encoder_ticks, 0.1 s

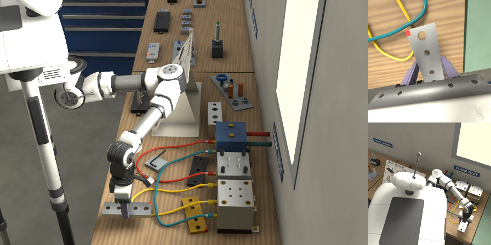R joints 17 99 96 123 86 80 -118, 327 -396 66, 0 0 -100, -35 -94 0, 56. Torso joints 664. Base. Camera 158 -1522 1230, 25 77 -59, 95 -32 -1
2236,3173,3136,3448,3021,2962,704,56,664,0,0,2048

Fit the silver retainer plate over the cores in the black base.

2153,3197,3095,3499,2986,2977,736,46,664,0,0,2048
